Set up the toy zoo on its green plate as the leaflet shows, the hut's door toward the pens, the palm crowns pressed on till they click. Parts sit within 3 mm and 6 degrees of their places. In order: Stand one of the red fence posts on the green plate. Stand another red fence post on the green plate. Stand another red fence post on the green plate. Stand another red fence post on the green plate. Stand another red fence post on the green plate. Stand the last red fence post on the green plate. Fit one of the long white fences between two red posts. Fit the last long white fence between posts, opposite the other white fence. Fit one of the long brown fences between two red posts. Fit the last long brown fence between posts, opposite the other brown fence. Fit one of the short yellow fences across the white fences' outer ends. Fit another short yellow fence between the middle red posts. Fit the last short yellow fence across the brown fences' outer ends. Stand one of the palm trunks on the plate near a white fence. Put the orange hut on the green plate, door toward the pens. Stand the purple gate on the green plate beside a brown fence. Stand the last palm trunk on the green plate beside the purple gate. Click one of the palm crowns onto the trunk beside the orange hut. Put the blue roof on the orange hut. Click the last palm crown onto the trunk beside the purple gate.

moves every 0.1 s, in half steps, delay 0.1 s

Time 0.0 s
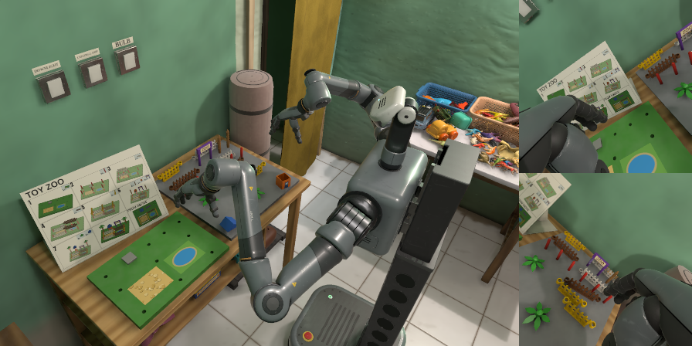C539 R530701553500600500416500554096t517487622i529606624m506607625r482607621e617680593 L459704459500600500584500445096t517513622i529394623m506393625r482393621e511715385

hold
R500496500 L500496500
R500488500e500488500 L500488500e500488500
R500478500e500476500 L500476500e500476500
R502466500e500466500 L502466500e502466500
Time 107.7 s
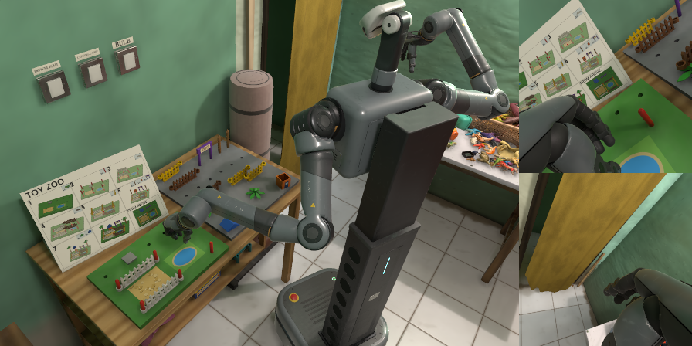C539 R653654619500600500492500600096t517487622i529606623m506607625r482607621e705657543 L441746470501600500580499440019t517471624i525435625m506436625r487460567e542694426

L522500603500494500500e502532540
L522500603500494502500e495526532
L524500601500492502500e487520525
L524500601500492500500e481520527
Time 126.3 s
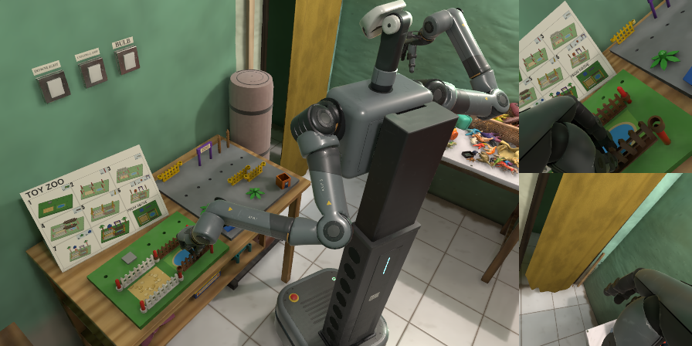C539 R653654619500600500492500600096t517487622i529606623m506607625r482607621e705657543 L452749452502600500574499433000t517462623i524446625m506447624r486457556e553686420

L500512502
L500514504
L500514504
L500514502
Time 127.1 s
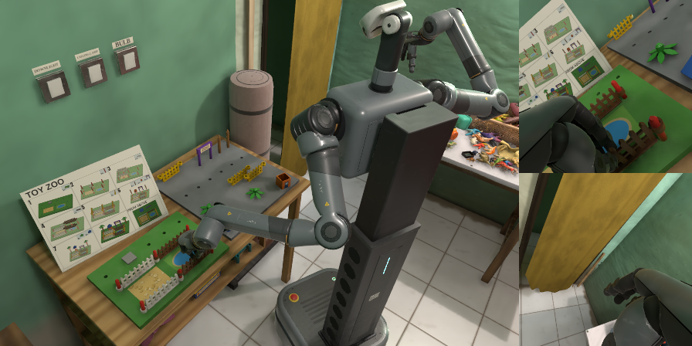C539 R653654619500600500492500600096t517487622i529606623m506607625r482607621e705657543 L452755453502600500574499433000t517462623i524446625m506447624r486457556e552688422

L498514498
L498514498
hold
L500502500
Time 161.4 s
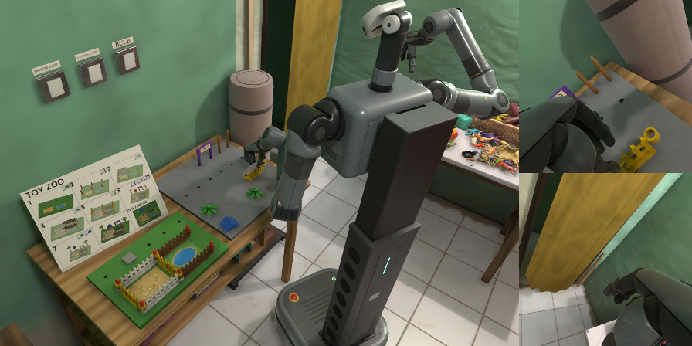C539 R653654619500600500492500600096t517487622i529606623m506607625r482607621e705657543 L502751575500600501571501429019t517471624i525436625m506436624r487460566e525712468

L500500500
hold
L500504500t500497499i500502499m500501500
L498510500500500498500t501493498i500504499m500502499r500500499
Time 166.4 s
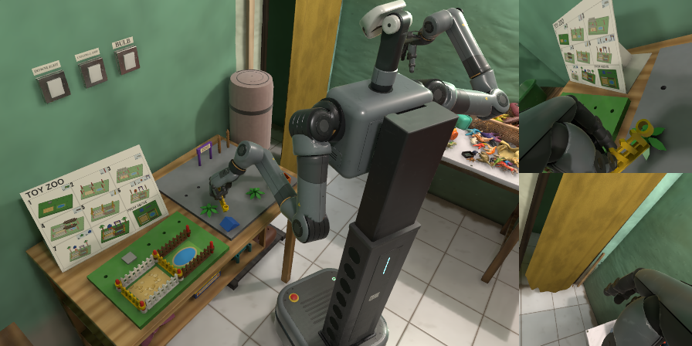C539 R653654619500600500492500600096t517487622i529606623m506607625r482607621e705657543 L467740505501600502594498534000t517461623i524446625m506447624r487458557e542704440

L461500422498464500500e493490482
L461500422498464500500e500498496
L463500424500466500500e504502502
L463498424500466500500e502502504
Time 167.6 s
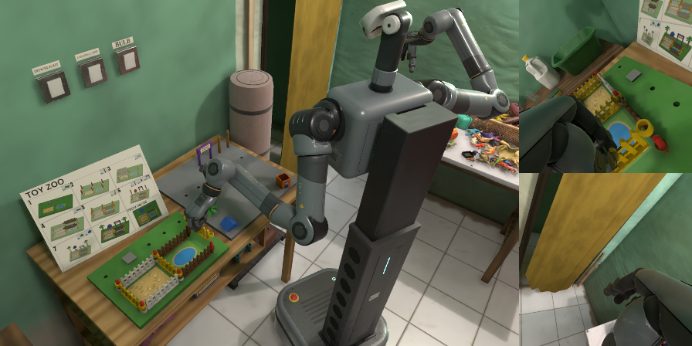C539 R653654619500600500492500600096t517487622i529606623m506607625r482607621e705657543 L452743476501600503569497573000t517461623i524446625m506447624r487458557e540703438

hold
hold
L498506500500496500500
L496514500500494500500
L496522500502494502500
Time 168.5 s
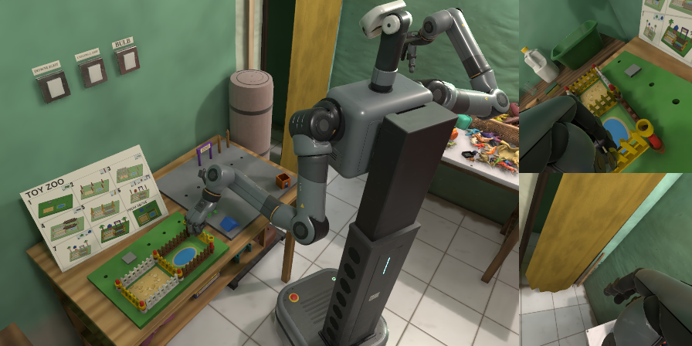C539 R653654619500600500492500600096t517487622i529606623m506607625r482607621e705657543 L451749476498600506565497576000t517461623i524446625m506447624r487458557e541702438

hold
hold
hold
L500500500502502500500
L500500498
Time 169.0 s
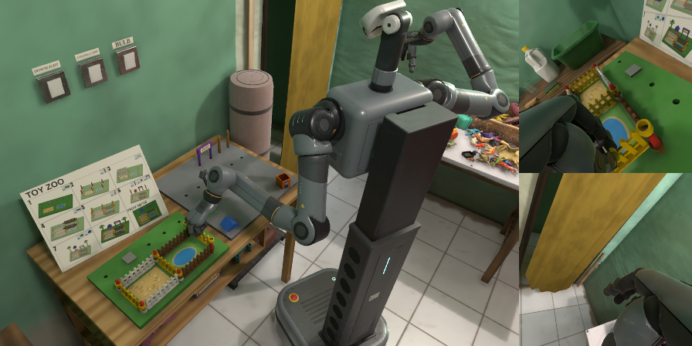C539 R653654619500600500492500600096t517487622i529606623m506607625r482607621e705657543 L451750476498600506565497576000t517461623i524446625m506447624r487458557e541702437

L500502498
L500504500
L500506502
L500506500
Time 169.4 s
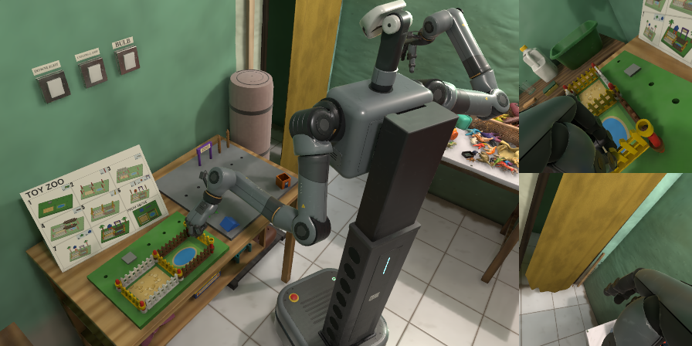C539 R653654619500600500492500600096t517487622i529606623m506607625r482607621e705657543 L451750476498600507566496575000t517461623i524446625m506447624r487458557e541702437

L500504498498500498500
L502502498498500496500
L500502500498500496500
L498504502496500496500
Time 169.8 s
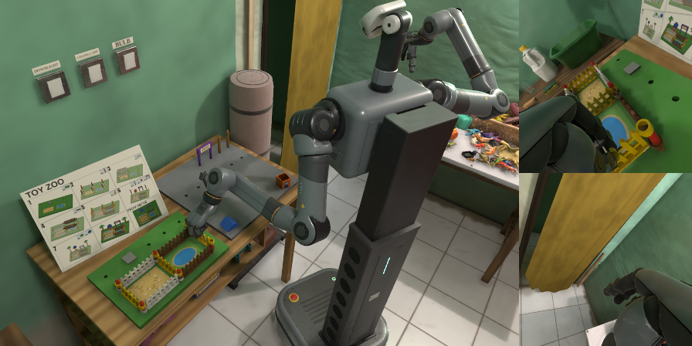C539 R653654619500600500492500600096t517487622i529606623m506607625r482607621e705657543 L452751476500600506566496575000t517461623i524446625m506447624r487458557e541702437

L498504502496500496500
L498506502
L498514502498502498500
L500524502498504498500
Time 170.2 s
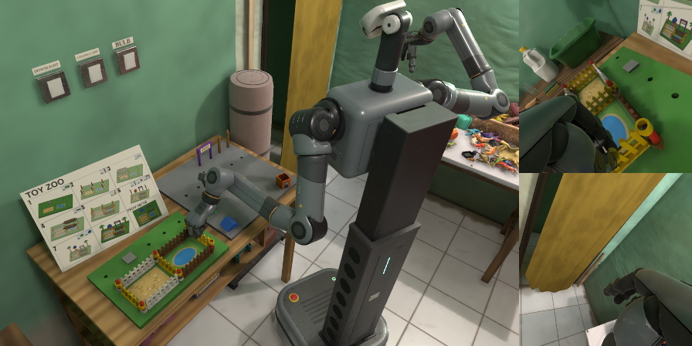C539 R653654619500600500492500600096t517487622i529606623m506607625r482607621e705657543 L451752476502600504566496575000t517461623i524446625m506447624r487458557e539703438

L502528502500506500500
L502528502500506500500
L500516500
L500504500
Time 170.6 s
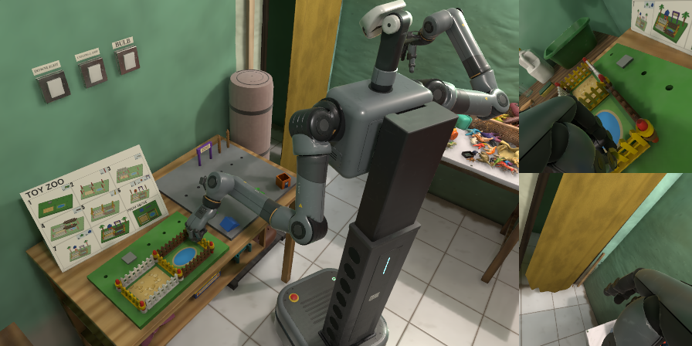C539 R653654619500600500492500600096t517487622i529606623m506607625r482607621e705657543 L452758476503600503569496572000t516461623i524446625m506447624r487458557e539703438

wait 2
Lt504482493i499511496m500509495r500499499
Lt501494498i500504499m500503499r500499500
Lt500501500i500499500m500499500r500501500
Lt500501500i500499500m500499500r500501501
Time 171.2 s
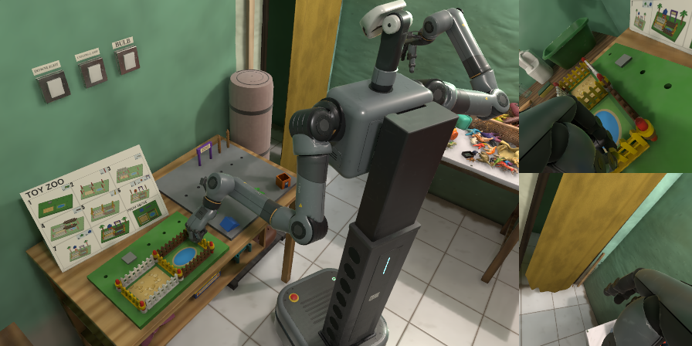C539 R653654619500600500492500600096t517487622i529606623m506607625r482607621e705657543 L452758476502600503569496572000t517462623i524445625m506446625r486457557e539703438

Lt500501500i500498500m500498500
Lt500502500i500498500m500498500
Lt500505500i501493500m500492500r500500501
Lt500507500r500501505
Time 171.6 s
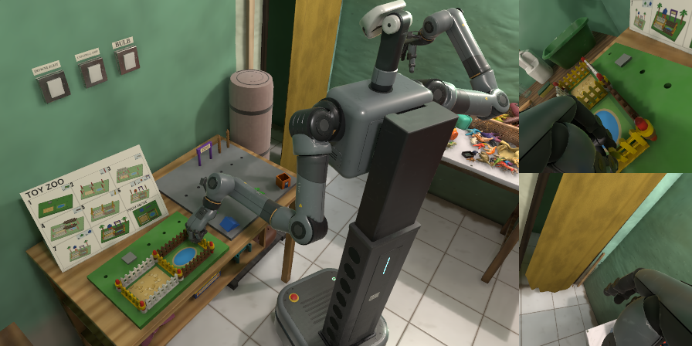C539 R653654619500600500492500600096t517487622i529606623m506607625r482607621e705657543 L452758476503600503569496572005t517465623i524443625m506444625r487458557e539703438

Lt500504500i500496500m500495500r500501505
Lr500501506
L500498500r500501505
L498486500t500499501
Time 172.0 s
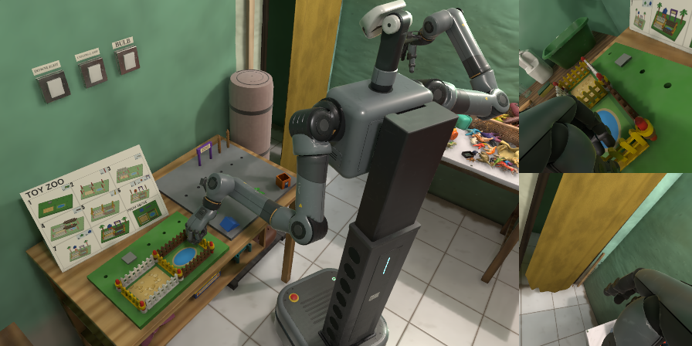C539 R653654619500600500492500600096t517487622i529606623m506607625r482607621e705657543 L452758476503600503569496572016t517470623i525437625m506438625r487460565e539703438

L498474500r500500502e496496492
L500470500e496494490
L500472500
L500482500
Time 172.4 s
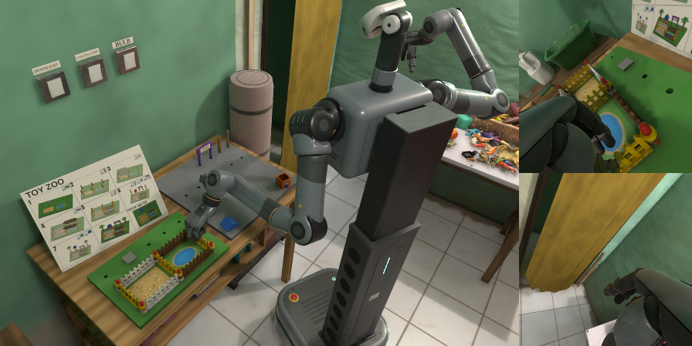C539 R653654619500600500492500600096t517487622i529606623m506607625r482607621e705657543 L451753476502600503569496572015t517469624i525437625m506438625r487460567e539702437

hold
hold
hold
L500486502t500505500i500496500m500496500
L500470502t500507500i501493500m500493500
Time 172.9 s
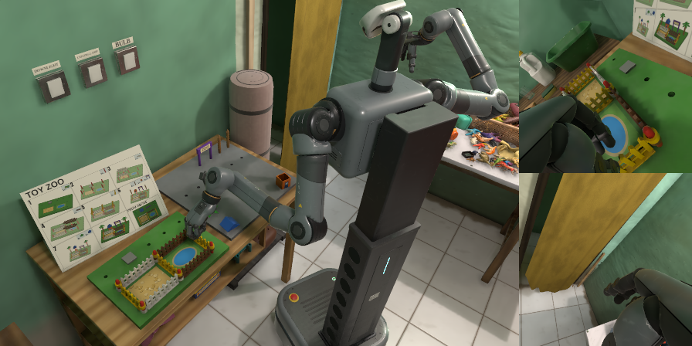C539 R653654619500600500492500600096t517487622i529606623m506607625r482607621e705657543 L452750476503600503569496572016t517470624i525437625m506437625r487460567e539702437

L500444508500502500500
L501428520500506500500
L502438550500516500500e472504505
L504460582500524500500e459508514
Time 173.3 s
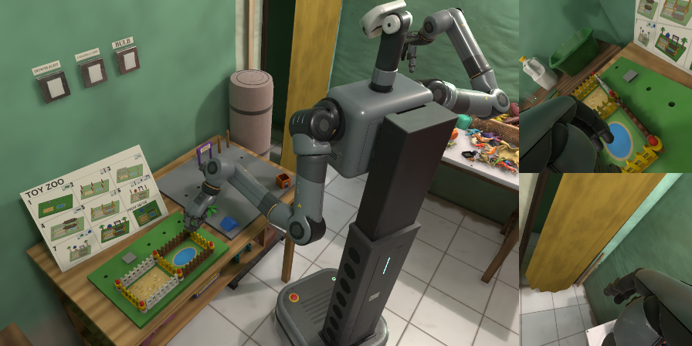C539 R653654619500600500492500600096t517487622i529606623m506607625r482607621e705657543 L452739480502600503571496570028t516475624i526431625m506431625r487460567e535702438

L506482602500528500500e457512526
L505496608500530500500e456514534
L505500606500530502500e458514538
L505500606500530502500e458512542
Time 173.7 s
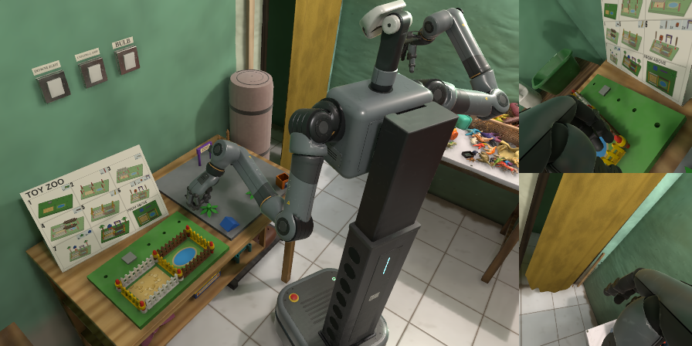C539 R653654619500600500492500600096t517487622i529606623m506607625r482607621e705657543 L453735505502600502586497551028t516476624i526430625m506431625r487460567e526705445

L505500606500530500500e458510546
L505500606500530500500e458508550
L505500606502530500500e462508552
L505500608502530500500e462506554
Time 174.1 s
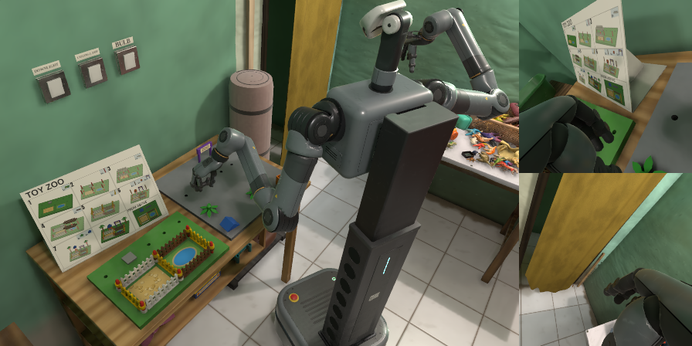C539 R653654619500600500492500600096t517487622i529606623m506607625r482607621e705657543 L455735528502600501595498530028t516476624i526430625m506431625r487460567e517707456

L505500608502530502500
L505500606502530502500
L505500606502530500500
L505500606500530500500
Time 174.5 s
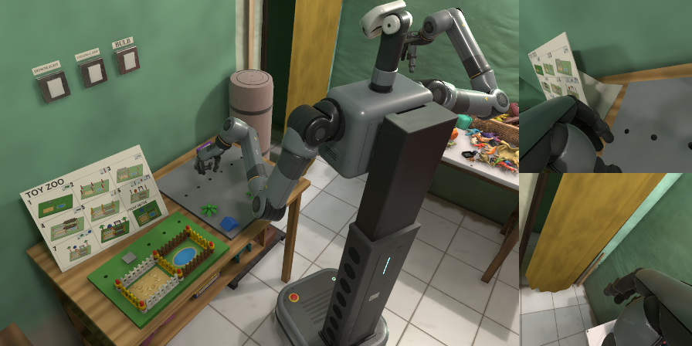C539 R653654619500600500492500600096t517487622i529606623m506607625r482607621e705657543 L456735549501600501599499510028t517476624i526430625m506431625r487460567e509708470

L505500606500530500500e469490565
L505500606502530500500e471486565
L505498606502530502500e475484565
L505500608502530502500e479482569
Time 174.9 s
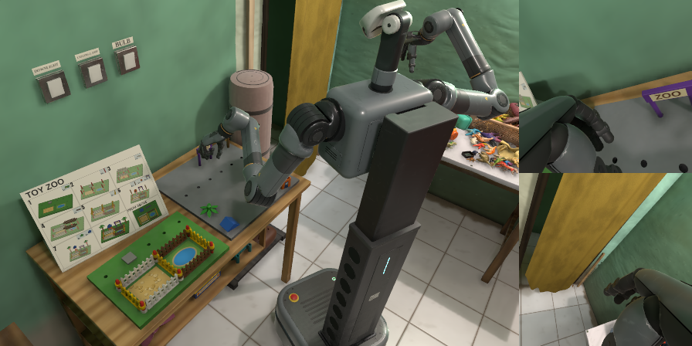C539 R653654619500600500492500600096t517487622i529606623m506607625r482607621e705657543 L458735572501600500599499487028t517476624i526430625m506431625r487460567e503705485

L505500608502530500500e481478571
L505500608502530500500
L505500606502530500500
L505500604502530500500
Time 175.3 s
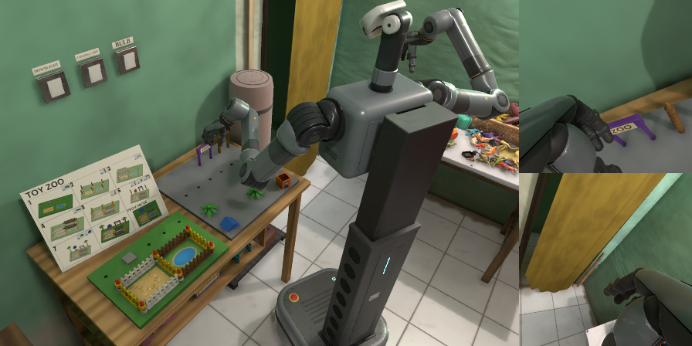C539 R653654619500600500492500600096t517487622i529606623m506607625r482607621e705657543 L460736599500600500593500463028t517476624i526430625m506431625r487460567e500699501

L506500600502528500500
L506502588502526500500
L503510558502518500500
L503518526502508500500
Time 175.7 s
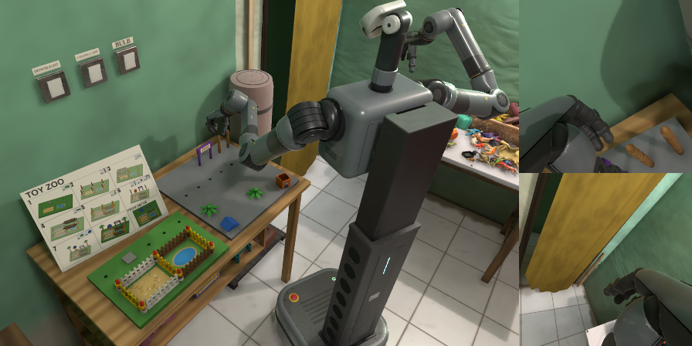C539 R653654619500600500492500600096t517487622i529606623m506607625r482607621e705657543 L461736616500600500585500447029t517476624i526430625m506431625r487460567e500692515

L502514508
hold
L500500498502500500500
hold
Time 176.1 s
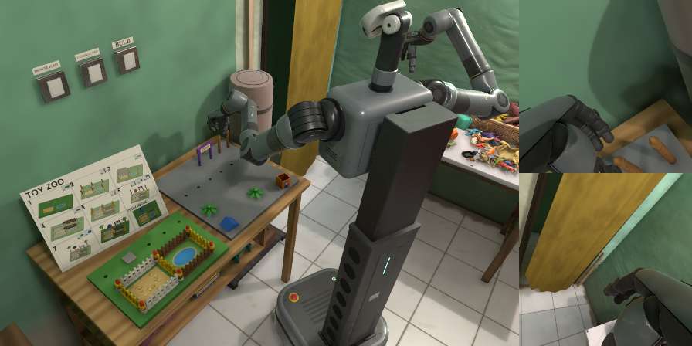C539 R653654619500600500492500600096t517487622i529606623m506607625r482607621e705657543 L461738618500600500584500445029t517476624i526430625m506431625r487460567e500692516

hold
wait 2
L498500500
hold
hold
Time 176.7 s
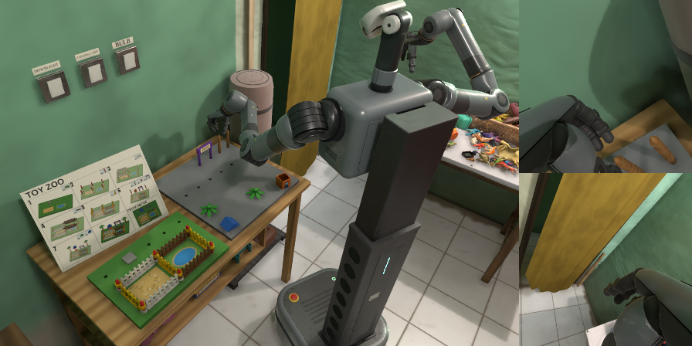C539 R653654619500600500492500600096t517487622i529606623m506607625r482607621e705657543 L461738618500600501584501445029t517476624i526430625m506431625r487460567e500692516

L500502500
hold
L500500500
L500506502t500498500i500502500m500502500
L500520504
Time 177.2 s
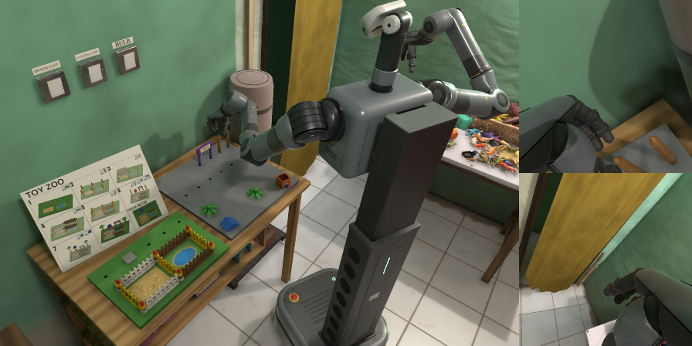C539 R653654619500600500492500600096t517487622i529606623m506607625r482607621e705657543 L461738618500600501584501445028t517476624i526430625m506431625r487460567e501692516

L500534504i500502500m500502500
L500546502
L500548500
L500540498
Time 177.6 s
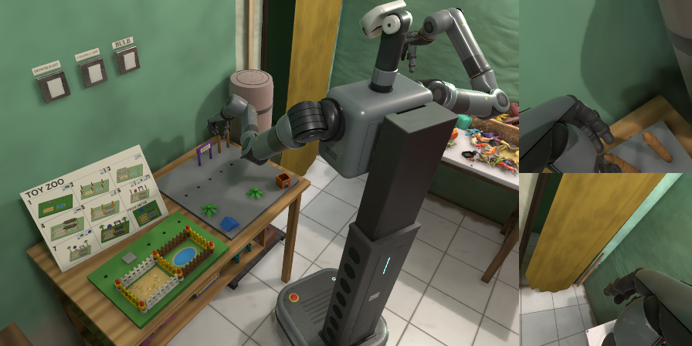C539 R653654619500600500492500600096t517487622i529606623m506607625r482607621e705657543 L461747619500600500584500445024t517474624i525433625m506433625r487460567e503692518

L500526498
hold
hold
hold
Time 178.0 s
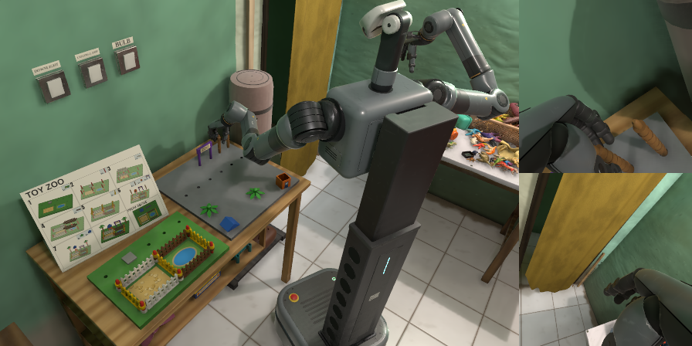C539 R653654619500600500492500600096t517487622i529606623m506607625r482607621e705657543 L461751619500600501584500445024t517474624i525433625m506433625r487460567e503692518

hold
Lt500494500i499506500m500505500
hold
Lt500494500i499507500m500505500
Lt500494500i499507500m500505500
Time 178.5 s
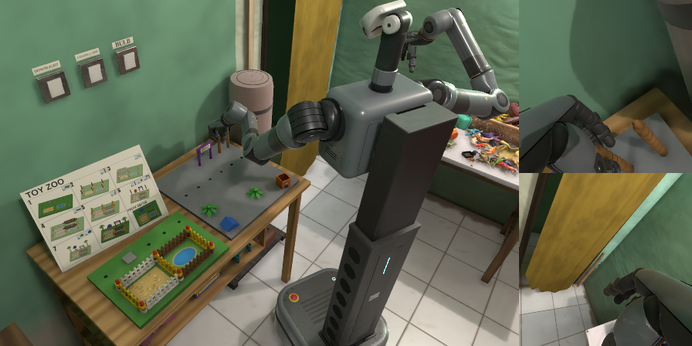C539 R653654619500600500492500600096t517487622i529606623m506607625r482607621e705657543 L461751619500600501584500445013t517468624i525439625m506438625r487460567e503692518

Lt500494500i499507500m500505500
Lt500494500i499507500m500505500
Lt500495499i500503499m500502499
Lt501488495i500505497m500505497r500500498
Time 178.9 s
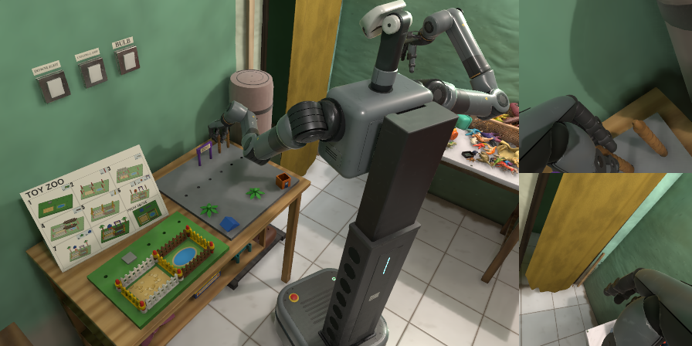C539 R653654619500600500492500600096t517487622i529606623m506607625r482607621e705657543 L461751619500600501584501445006t516465625i524445626m506441625r487460567e503692518

Lt502482493i499508496m500508496r500500497
Lt502481492i499509496m500509495
Lm500510496r500500497
Lr500500497
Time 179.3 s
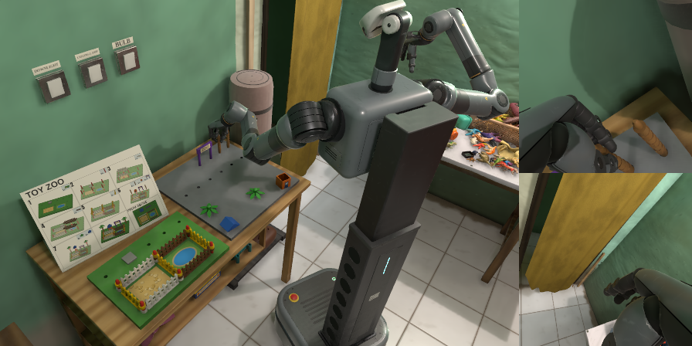C539 R653654619500600500492500600096t517487622i529606623m506607625r482607621e705657543 L461751619500600501584500445003t517463623i524445624m506441625r487460563e503692518

Lt502483494m500510496r500500497
Lr500500497
hold
L500492500r500499497
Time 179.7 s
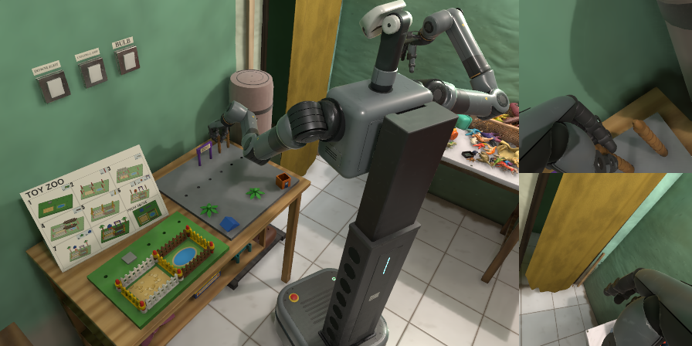C539 R653654619500600500492500600096t517487622i529606623m506607625r482607621e705657543 L461751619500600501584501445003t517463623i524445624m506441625r487460560e503692518

L500480500
L500458500
L500430500r500499499e480494491
L498408498500500498500
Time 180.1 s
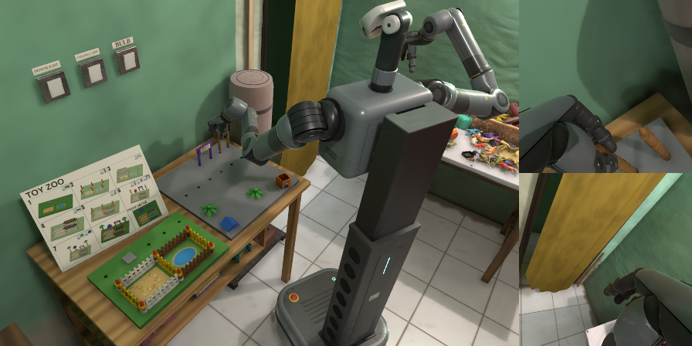C539 R653654619500600500492500600096t517487622i529606623m506607625r482607621e705657543 L461740619500600501584501445003t517463623i524445624m506441625r487458557e501692517

L498398496
L489408475500498500500
L474434443498496500500
L462464416498494500500
